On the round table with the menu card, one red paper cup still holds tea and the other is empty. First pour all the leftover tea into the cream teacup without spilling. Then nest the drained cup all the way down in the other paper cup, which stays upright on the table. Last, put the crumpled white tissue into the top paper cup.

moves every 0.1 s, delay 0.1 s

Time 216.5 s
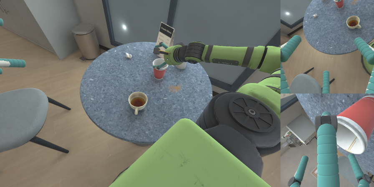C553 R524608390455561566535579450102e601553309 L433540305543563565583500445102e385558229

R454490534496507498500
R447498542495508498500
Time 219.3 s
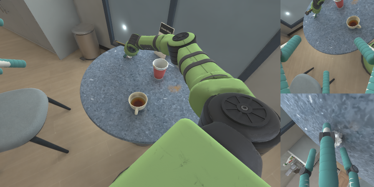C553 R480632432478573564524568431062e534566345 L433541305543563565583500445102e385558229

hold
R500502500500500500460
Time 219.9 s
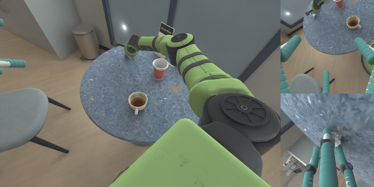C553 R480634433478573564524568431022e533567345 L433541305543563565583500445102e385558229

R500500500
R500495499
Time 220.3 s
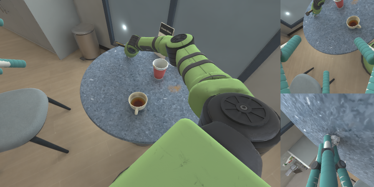C553 R480634433478573564524568431013e534567345 L433541305543563565583500445102e385558229

R513462486496502499500
R521455478493504499500
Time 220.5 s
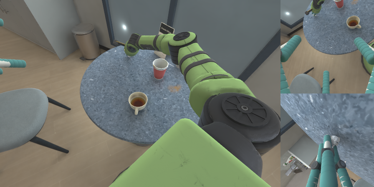C553 R481629431478574564524567430013e539562346 L433541305543563565583500445102e386558229

R528454470490505498500e543467498
R535458464488506498500
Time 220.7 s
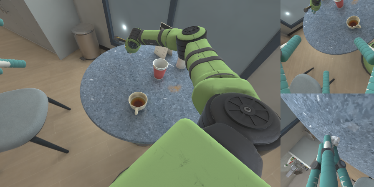C553 R484622428480576561523565427013e546557345 L433541305543563565583500445102e385558229

R539463459487506497500
R543469456486507497500
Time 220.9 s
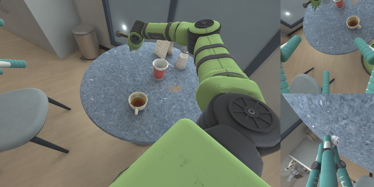C553 R488614424482579558521561424013e550552346 L434538306543563565584500445102e386556229

R544473455486507497500
R546477453485508497500
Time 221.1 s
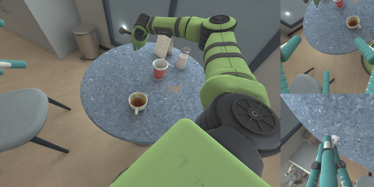C553 R495609417485583553519555419013e558549344 L434539306543563565584500445102e386556229

R546481452485508497500
R548484452485507497500
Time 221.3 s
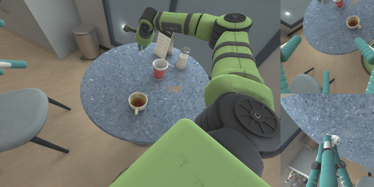C553 R504604408489588546516547413013e568547340 L434539306543563565584500445102e386556229

R548489452486507497500
R546494454487506497500
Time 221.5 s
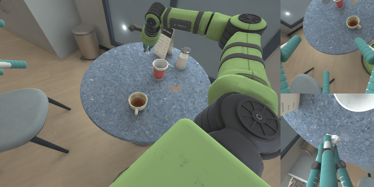C553 R512601400492592539513539409013e575547337 L434539306543563565584500445102e386556229

R541500458488506497500
R531506468491504498500
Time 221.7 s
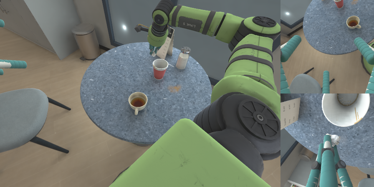C553 R520600393495594533510533406013e581548333 L434539306543563565584500445102e386556229

R520509479493503498500
R511509489
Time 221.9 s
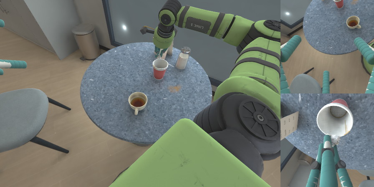C553 R524601389497596529508529405013e583548331 L434539306543563565584500445102e386556229

hold
hold
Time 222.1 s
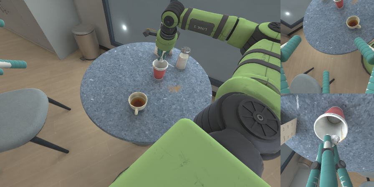C553 R526602386498596526508527404013e584549330 L434539306543563565584500445102e386556230

hold
hold
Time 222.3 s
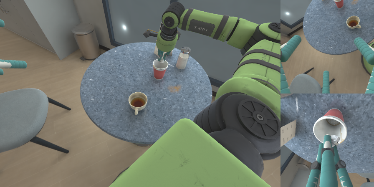C553 R527603386498597526507526404013e584549330 L434539306543563565584500445102e386556229

hold
R499506501
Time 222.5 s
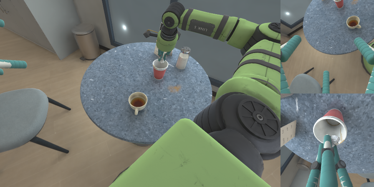C553 R527603386498597526507526404013e584549330 L434539306543563565584500445102e386556229

R499514502
R500525503
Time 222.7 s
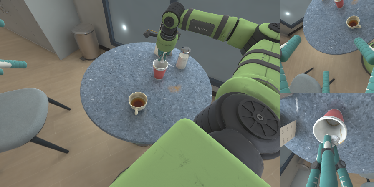C553 R526604386498597526508526404013e584549330 L434539306543563565584500445102e386556229

R500532504
R500534504
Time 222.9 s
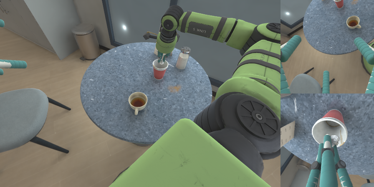C553 R526608387498597525508526404013e584550331 L434539306543563565584500445102e386556229

R500531504
R499525503
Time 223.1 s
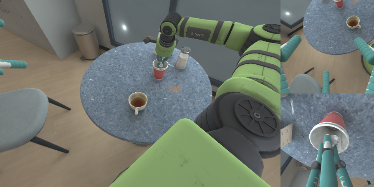C553 R526614387498597525507525404013e583550331 L434539306543563565584500445102e386556229

R500518503
R500511501
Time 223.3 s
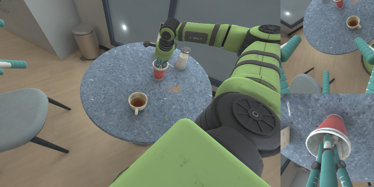C553 R526617388498597525508526404013e583551331 L434539306543563565584500445102e386556229

hold
R500502500
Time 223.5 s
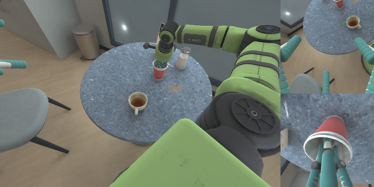C553 R526619388498597525507526404013e582551332 L434539306543563565584500445102e386556229

hold
hold
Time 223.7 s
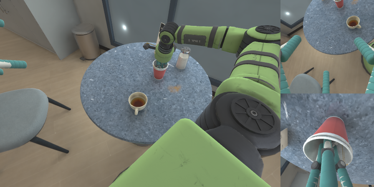C553 R526620388498597526507526404013e582551332 L434539306543563565584500445102e386556229

R500500500500500500515
hold
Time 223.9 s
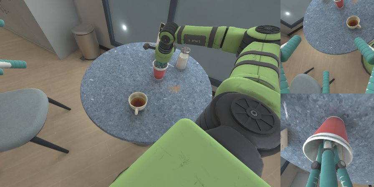C553 R526620388498597526507526404013e582551332 L434539306543563565584500445102e386556229

hold
hold
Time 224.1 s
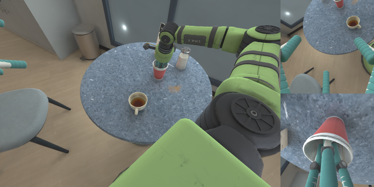C553 R526620388498597526507526404026e582551332 L434539306543563565584500445102e386556229

R500499500
hold
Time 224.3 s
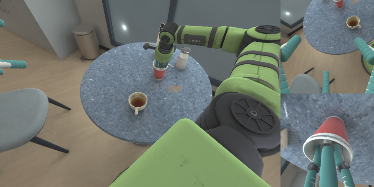C553 R526620388498597526507526404028e582551332 L434539306543563565584500445102e386556229

R500495500
R500488499
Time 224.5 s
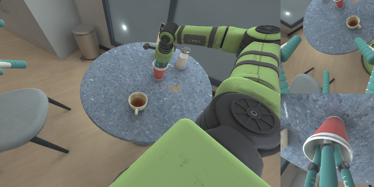C553 R526619388498597526507526404028e582551332 L434539306543563565584500445102e386556229

R500476497
R500463495
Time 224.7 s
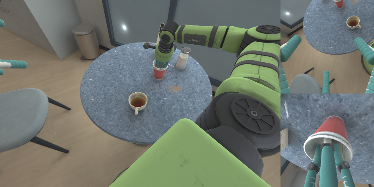C553 R526617388498597526508526404028e583551331 L434539306543563565584500445102e386556229

R500458494
R500463495
